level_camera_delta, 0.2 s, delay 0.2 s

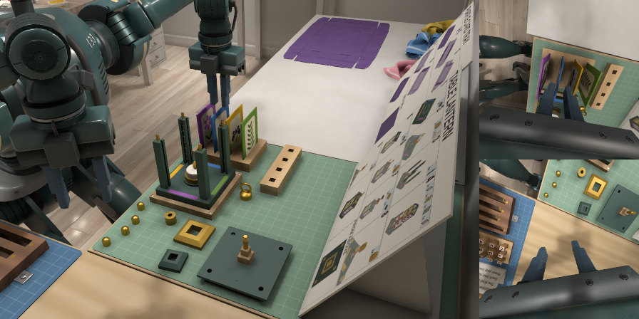R -224 361 443, 0 100 0, 98 0 20, 45. L -58 423 840, 0 100 0, 91 0 -42, 17. Base. Camera 563, -2 57 82, 100 3 0

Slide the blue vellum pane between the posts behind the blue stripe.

R500500500 L499537500500500500500
